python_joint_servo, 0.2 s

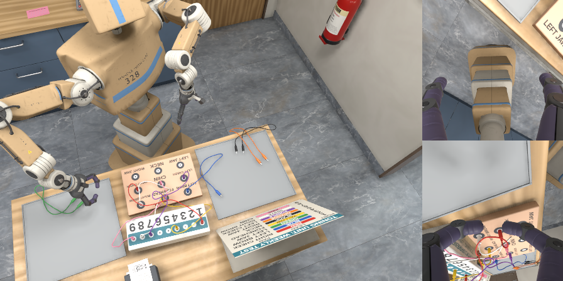R joints 24 123 -64 119 -25 24 -12, 215 -513 109, 26 29 -92, -47 87 14, 23, tips 0 -20 130, 0 20 131. L joints 118 -14 -103 78 -76 29 -87, 347 -18 188, 0 0 -100, 0 -100 0, 126, tips 0 75 146, 0 -74 147. Torso joints 530. Base. Camera 786 -650 1310, -21 43 -88, 87 50 3
right.servo_j([0.420, 2.154, -1.115, 2.081, -0.442, 0.427, -0.213])
right.gripper.move(0.023)
right.move_thumb(0.000, -0.020, 0.130)
right.move_index(0.000, 0.020, 0.131)
left.servo_j([2.056, -0.249, -1.792, 1.362, -1.328, 0.514, -1.518])
left.gripper.move(0.126)
left.move_thumb(0.000, 0.075, 0.146)
left.move_index(0.000, -0.074, 0.147)
torso.move(0.530)
base.move(0.000, 0.000, 0.000)

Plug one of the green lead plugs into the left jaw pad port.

right.servo_j([0.304, 2.169, -1.114, 1.946, -0.448, 0.574, -0.663])
right.gripper.move(0.022)
right.move_index(0.000, 0.019, 0.131)
